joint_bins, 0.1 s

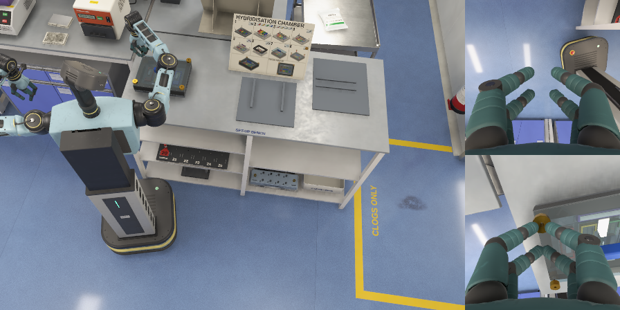R joints 85 19 -72 54 -104 100 -31, 606 -156 109, 0 0 -100, -43 -90 0, 8, tips 19 -13 130, 19 11 130, -19 6 128, -19 -6 128. L joints 115 95 -97 128 -81 105 -71, 337 371 160, 0 0 -100, -26 -97 0, 21, tips 19 19 131, 19 -19 131, -19 -19 131, -19 18 131. Torso joints 662. Base. Camera -905 -412 1660, 48 -8 -88, -12 -99 3

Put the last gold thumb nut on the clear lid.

127 128 128 129 128 127 129 0 128 128 128 128 128 128 128 128 128 128 128 128 128 128 128 128 128 128 128 49 128 128 128 128 128 128 128 128 128 128 128 128 128 128 128 128
